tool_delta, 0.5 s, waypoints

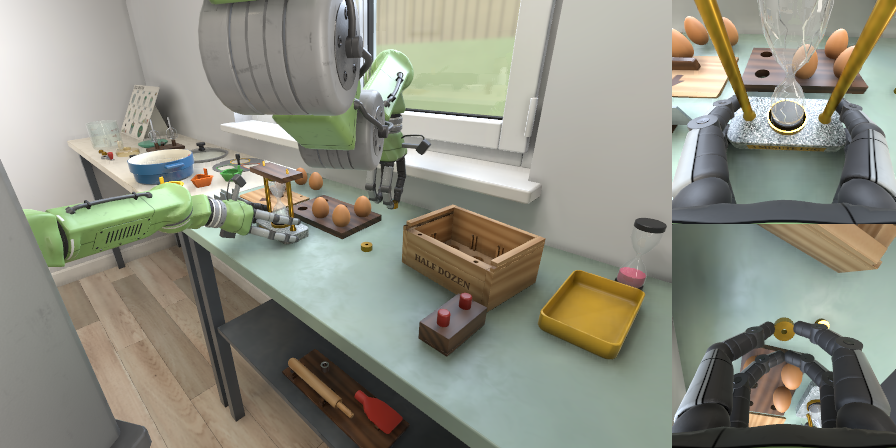R 99 296 748, 0 100 -1, -50 -1 -87, 19, tips 18 -17 146, 18 18 146, -18 7 143, -18 -6 143. L -159 360 792, 66 42 62, 69 0 -73, 102, tips 18 64 149, 18 -54 151, -18 -72 147, -18 80 143. Base. Camera 390, -2 43 90, 100 4 0

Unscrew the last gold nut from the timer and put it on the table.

R499499571501499534485t500505498i499493498m500503501r500497501 L500500500500500500485t500496500i500516501m500525505r500466509 B500500500
